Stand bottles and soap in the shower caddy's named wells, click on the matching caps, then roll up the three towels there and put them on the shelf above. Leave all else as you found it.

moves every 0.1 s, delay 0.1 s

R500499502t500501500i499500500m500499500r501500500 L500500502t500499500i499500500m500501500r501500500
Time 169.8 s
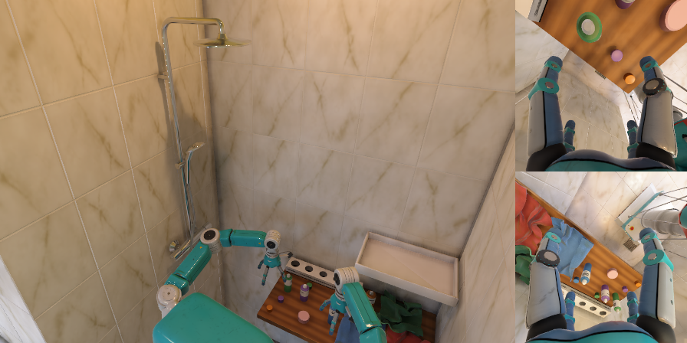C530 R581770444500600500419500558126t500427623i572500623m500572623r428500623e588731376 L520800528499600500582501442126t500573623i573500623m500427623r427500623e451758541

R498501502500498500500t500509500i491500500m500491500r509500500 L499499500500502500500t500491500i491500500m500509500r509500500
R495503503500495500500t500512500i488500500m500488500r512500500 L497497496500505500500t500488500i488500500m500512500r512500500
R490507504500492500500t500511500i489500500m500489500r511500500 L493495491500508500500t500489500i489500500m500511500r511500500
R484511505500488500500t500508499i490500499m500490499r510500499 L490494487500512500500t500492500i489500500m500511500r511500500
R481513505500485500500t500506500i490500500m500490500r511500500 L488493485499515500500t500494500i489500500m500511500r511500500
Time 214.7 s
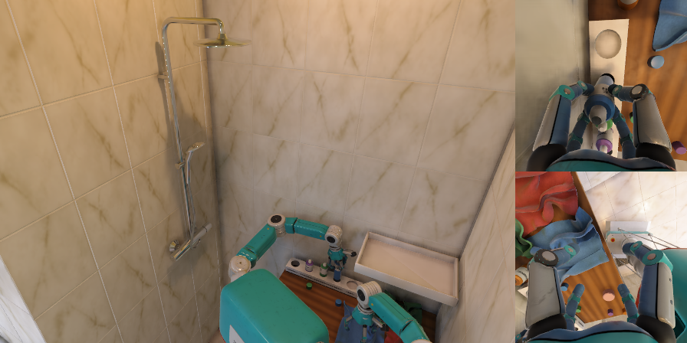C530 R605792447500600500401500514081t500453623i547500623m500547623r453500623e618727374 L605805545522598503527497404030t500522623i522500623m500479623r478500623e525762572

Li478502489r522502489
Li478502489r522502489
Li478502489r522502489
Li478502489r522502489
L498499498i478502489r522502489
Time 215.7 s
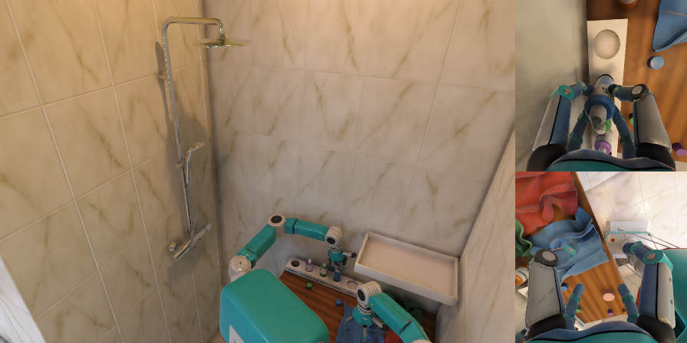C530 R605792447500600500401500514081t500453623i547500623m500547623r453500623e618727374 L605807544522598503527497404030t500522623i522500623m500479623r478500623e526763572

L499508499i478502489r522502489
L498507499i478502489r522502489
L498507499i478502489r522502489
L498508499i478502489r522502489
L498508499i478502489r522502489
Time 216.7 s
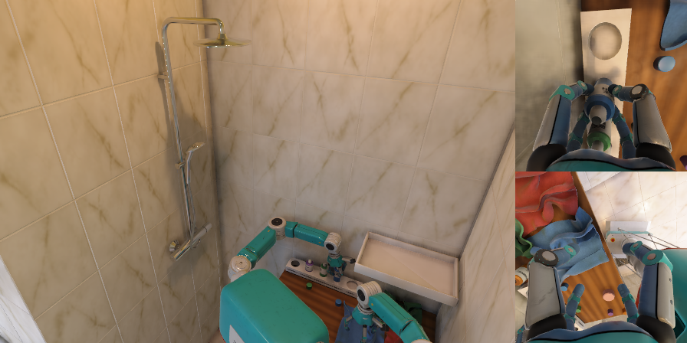C530 R605792447500600500401500514081t500453623i547500623m500547623r453500623e618727374 L606816544522598503527497404030t500522623i522500623m500479623r478500623e526768573

Li478502489r522502489
Li478502489r522502488
Li478502489r522502488
Lt500492496i488501495m500511495r512501495
Lt500500501i499500500m500501500r500500501
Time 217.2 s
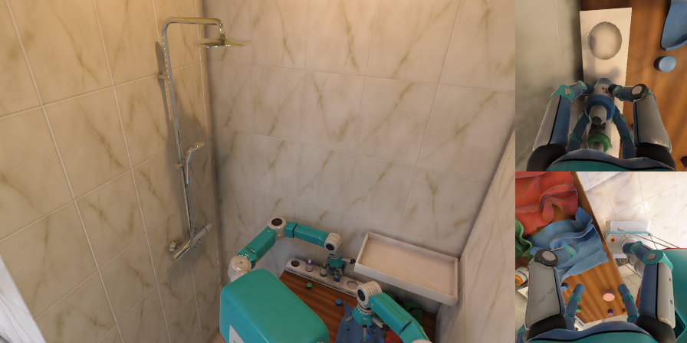C530 R605792447500600500401500514081t500453623i547500623m500547623r453500623e618727374 L606816544522598503527497404030t500522623i522500623m500479623r478500623e526768573

Lt500502500i501500500m500499500r499500500
Lt500502500i502500500m500497500r498500500
Lt500503499i503500499m500497499r497500499
Lt500508500i508500500m500491500r492500500
Li508500500m500491500r492500500
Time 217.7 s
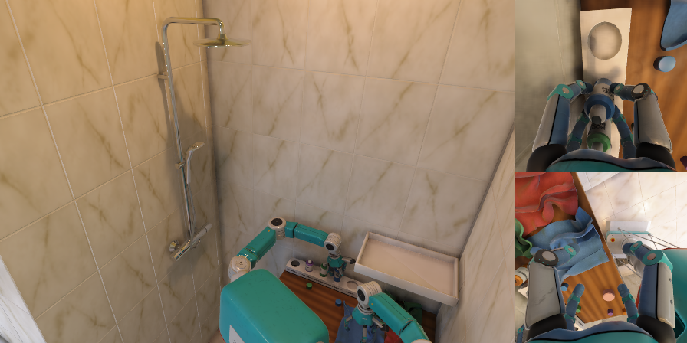C530 R605792447500600500401500514081t500453623i547500623m500547623r453500623e618727374 L606816544522598503527497404037t500526623i526500623m500476623r475500623e526768573

hold
hold
hold
Lr499500500
hold
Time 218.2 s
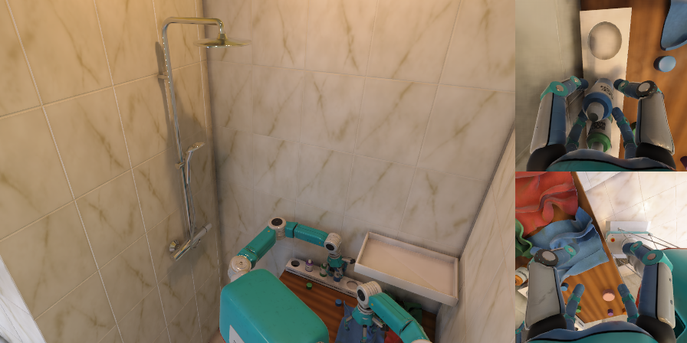C530 R605792447500600500401500514081t500453623i547500623m500547623r453500623e618727374 L606816544522598503527497404052t500533623i533500623m500467623r468500623e526768573

hold
L498493499
L497486499
L497477499
L496472498
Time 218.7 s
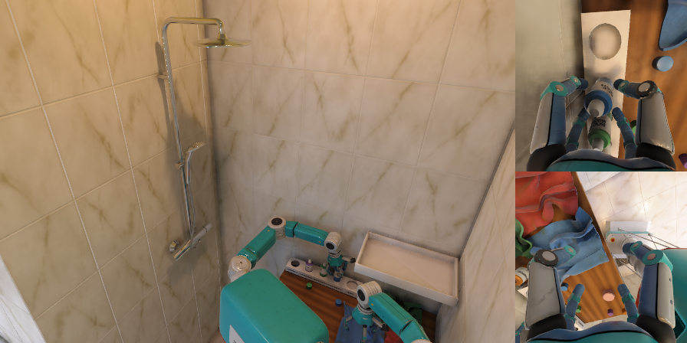C530 R605792447500600500401500514081t500453623i547500623m500547623r453500623e618727374 L605811544522597503527497404052t500533623i533500623m500467623r467500623e526765572

L494470495
L491472492
L485482485
L481492478
L479499475
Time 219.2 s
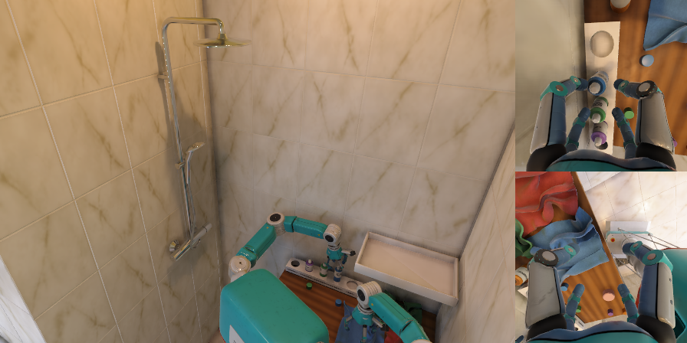C530 R605792447500600500401500513081t500453623i547500623m500547623r453500623e618727374 L600800538522597503527497404052t500533623i533500623m500467623r467500623e524759572

L479501475
L479502475
L479502476
L483502481
L488501487
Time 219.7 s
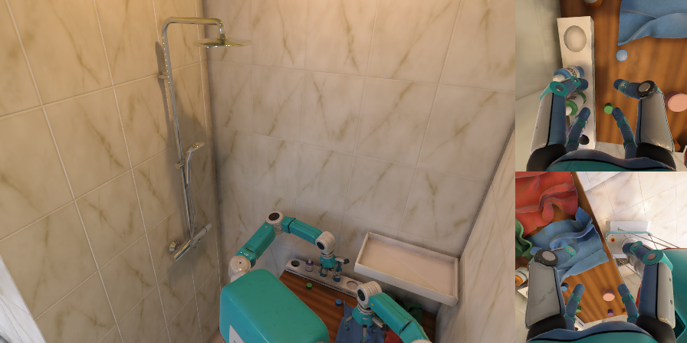C530 R605792447500600500401500514081t500453623i547500623m500547623r453500623e618727374 L590801527522597504527497404052t500533623i533500623m500467623r467500623e523758572

L493500492
hold
hold
hold
L494502495t500509500i508500500m500491500r492500500
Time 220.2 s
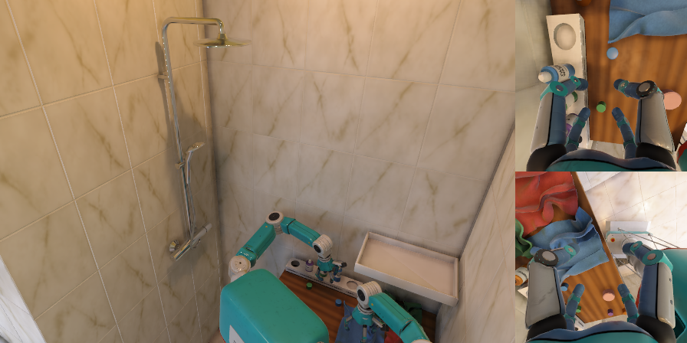C530 R605792447500600500401500514081t500453623i547500623m500547623r453500623e618727374 L588802525522597503527497404052t500533623i533500623m500467623r467500623e524758572

L489504490500500501500t500512500i512500500m500488500r488500500
L483507484500500502500
L479510479500500503500
L476512477500500503500
L476512477499500503500
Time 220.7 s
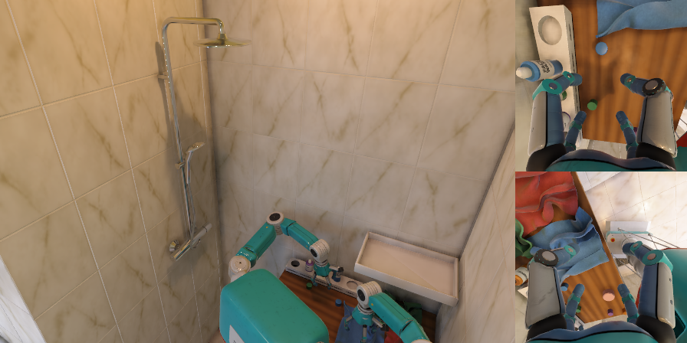C530 R605792447500600500401500513081t500453623i547500623m500547623r453500623e618727374 L581806518519598504527499404075t500544623i544500623m500456623r456500623e525759571

L476512477499500503500
L476512476500500503500e507507497
L475511476500500503500e508506495
L476511477500500503500e509508494
L476513477499500504500
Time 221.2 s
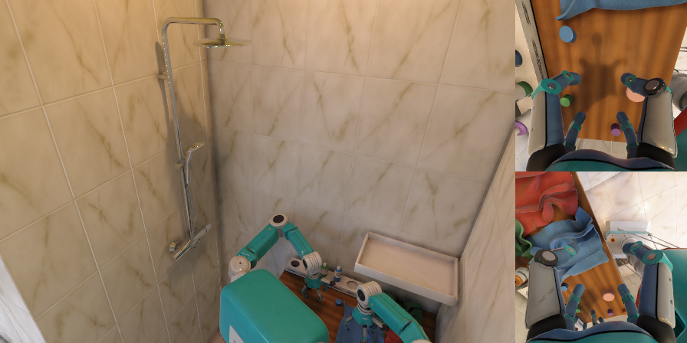C530 R605792447500600500401500513081t500453623i547500623m500547623r453500623e618727374 L567813505513599504527500404075t500545623i545500623m500456623r455500623e530760567

L477514478499500503500
L480518479500500502500
L483521481
L487519485
L491514490
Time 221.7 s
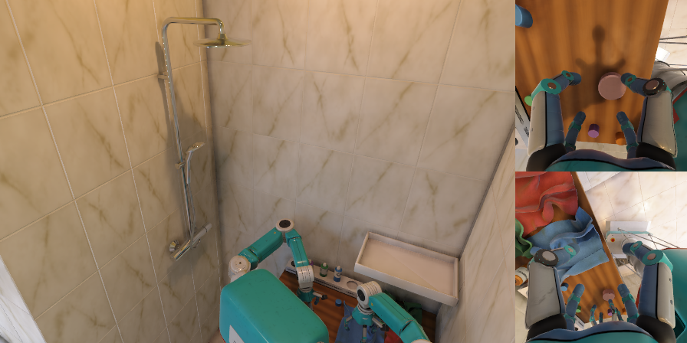C530 R605792447500600500401500514081t500453623i547500623m500547623r453500623e618727374 L558822496510599503527501404076t500545623i545500623m500456623r455500623e537765561

L495507495
hold
hold
hold
L498501499
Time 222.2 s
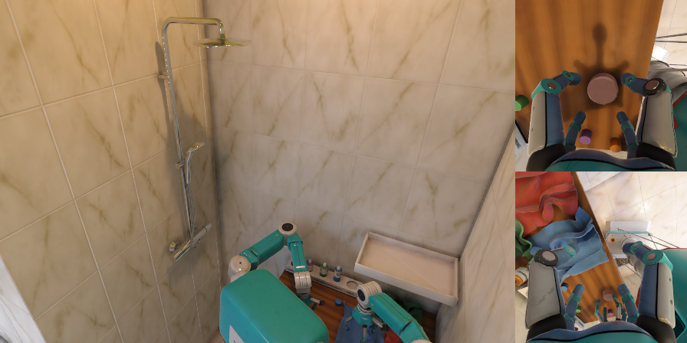C530 R605792447500600500401500513081t500453623i547500623m500547623r453500623e618727374 L557825494510599503527500404076t500545623i545500623m500456623r455500623e538766561

L498505499
L498509498
L498512498
L498514498
L498513498
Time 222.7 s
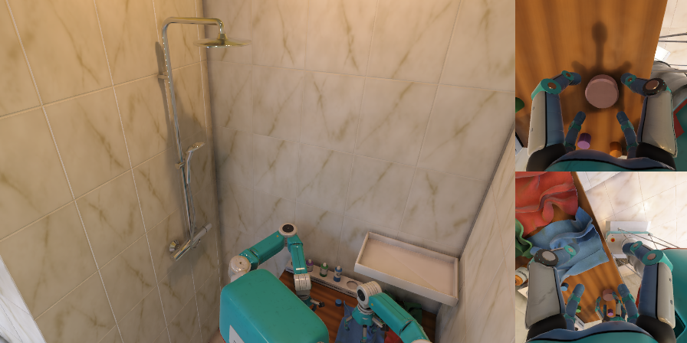C530 R605792447500600500401500514081t500453623i547500623m500547623r453500623e618727374 L557830494510599503527501404076t500545623i545500623m500456623r455500623e539770561

L498510498
L498507498
hold
hold
hold
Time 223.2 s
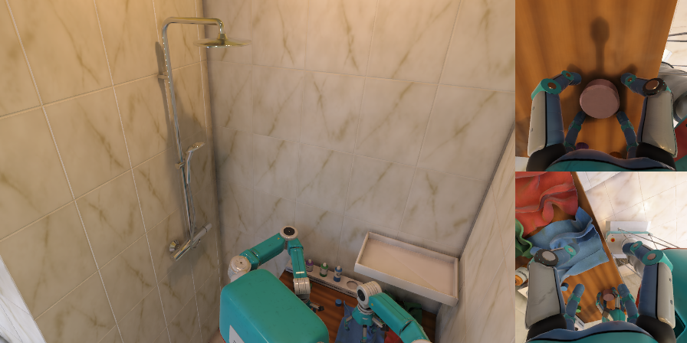C530 R605792447500600500401500514081t500453623i547500623m500547623r453500623e618727374 L556834494510599503527500404076t500545623i545500623m500456623r455500623e539772560

Lt500495500i495500500m500505500r505500500
hold
Lt500495500i495500500m500505500r505500500
Lt500495500i495500500m500505500r505500500
Lt500495500i495500500m500505500r505500500
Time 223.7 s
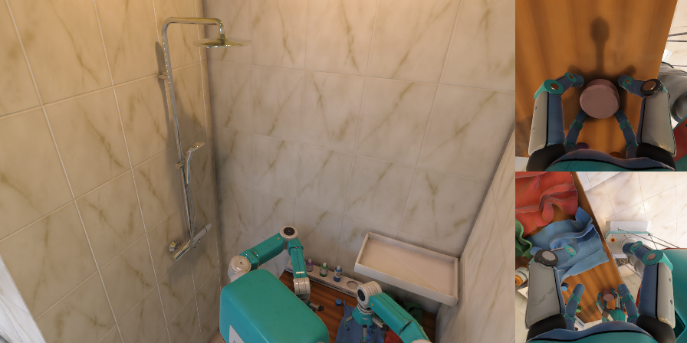C530 R605792447500600500401500514081t500453623i547500623m500547623r453500623e618727374 L556834494510599503527500404064t500539623i539500623m500461623r461500623e539772560

Lt500495500i495500500m500505500r505500500
Lt500495500i495500500m500505500r505500500
Lt500495500i495500500m500505500r505500500
Lt500495500i495500500m500505500r505500500
Lt500495500i495500500m500501500r505500500
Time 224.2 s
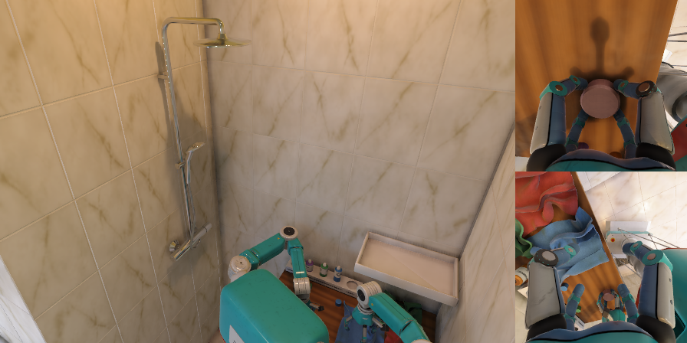C530 R605792447500600500401500514081t500453623i547500623m500547623r453500623e618727374 L556834494510599503527500404051t500531624i533500624m500467623r468500623e539772560

Lt500499500i499500500r501500500
L498500499t500494498i491500498m500509498r508500498
Lt500489496i483500495m500517495r516500495
Lt500485494i478500492m500522492r521500492
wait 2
L500493499
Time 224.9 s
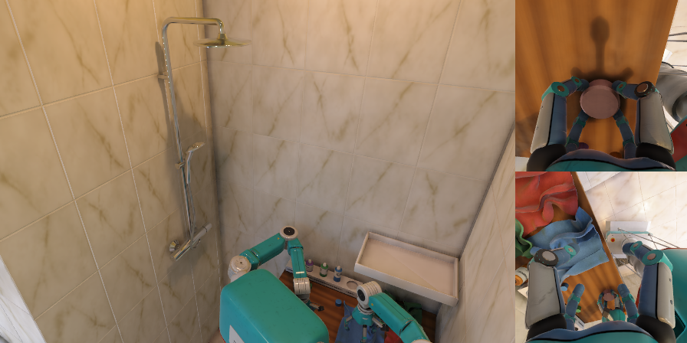C530 R605792447500600500401500514081t500453623i547500623m500547623r453500623e618727374 L556834494510599503527500404048t500530623i531500623m500468623r470500623e539773560

L501486500
L503477502
L507473503
L515477506
L523485508
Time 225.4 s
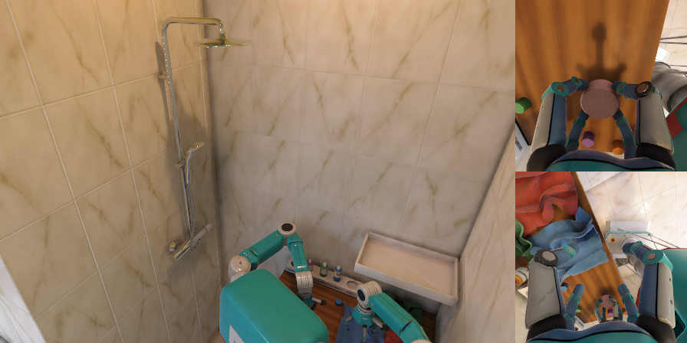C530 R605792447500600500401500513081t500453623i547500623m500547623r453500623e618727374 L562823496510599503527500404048t500530623i531500623m500468623r470500623e537766562

L527492510
L529497510
L529499510
L529499510
L529499510
